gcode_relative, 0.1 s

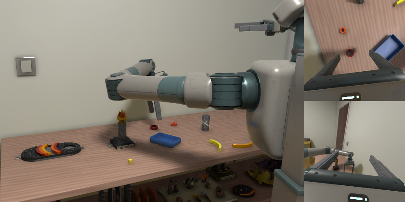R 557 -9 543, 26 96 -7, 96 -26 8, 128. L 668 363 91, 4 -19 -98, -99 -15 -1, 118. Base. Camera -807 608 552, 96 -15 -25, -15 -99 2

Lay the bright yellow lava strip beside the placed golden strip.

T2 G91 G1 X-14.0 Y-18.7 Z0.1 A-1.2 B-0.1 C-0.3 S117.8
